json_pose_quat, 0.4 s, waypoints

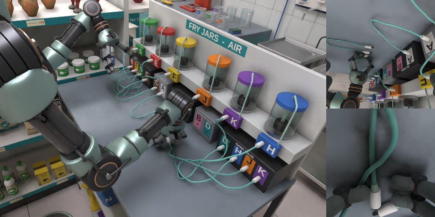R 518 -265 854, 10 19 -98, -86 51 1, 24, tips 0 -21 129, 12 20 130, -12 20 130. L 558 38 1069, 9 -66 -75, 99 14 0, 126, tips 0 75 146, 12 -74 146, -12 -74 147. Base. Camera -28 -668 1516, 63 51 -59, 67 -74 7
{"right": {"position": [0.518, -0.265, 0.854], "rotation": [0.090, -0.490, 0.865, 0.057], "gripper": 0.024, "thumb": [0.000, -0.021, 0.129], "index": [0.012, 0.020, 0.130], "middle": [-0.012, 0.020, 0.130]}, "left": {"position": [0.558, 0.038, 1.069], "rotation": [0.268, 0.613, 0.705, -0.234], "gripper": 0.126, "thumb": [0.000, 0.075, 0.146], "index": [0.012, -0.074, 0.146], "middle": [-0.012, -0.074, 0.147]}, "base": [0.000, 0.000, 0.000]}

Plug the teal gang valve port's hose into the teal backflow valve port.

{"right": {"position": [0.520, -0.260, 0.853], "rotation": [0.127, -0.487, 0.860, 0.086], "gripper": 0.023, "thumb": [0.000, -0.020, 0.130], "middle": [-0.012, 0.020, 0.131]}, "left": {"rotation": [0.267, 0.614, 0.705, -0.234], "thumb": [0.000, 0.076, 0.146], "index": [0.012, -0.074, 0.147]}}
